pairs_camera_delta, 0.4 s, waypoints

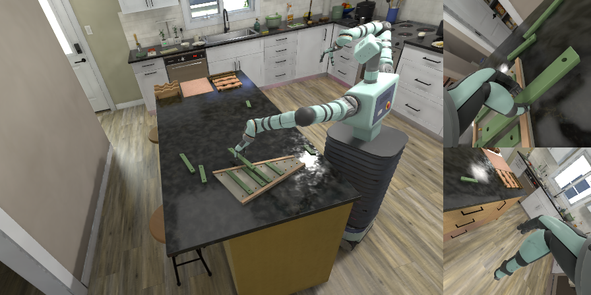R 708 -573 1637, 12 78 61, -48 -49 73, 81, tips 13 -10 103, 18 89 104, 3 90 105. L 110 56 1405, 12 78 61, 84 -41 35, 22, tips 13 -21 104, 17 -55 105, 4 -55 105. Base. Camera 976, -12 -78 -61

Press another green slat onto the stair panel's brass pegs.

R: position x=+0 y=+0 z=+0 | L: position x=-50 y=+87 z=-100 rotation rx=-0.1 ry=-0.9 rz=-0.7 grip=-14 thumb thumb_x=+1 thumb_y=-10 thumb_z=-2 index index_x=+0 index_y=+7 index_z=-2 middle middle_x=+0 middle_y=+3 middle_z=-1 | base forward=+0 left=+0 turn_left=+0.0
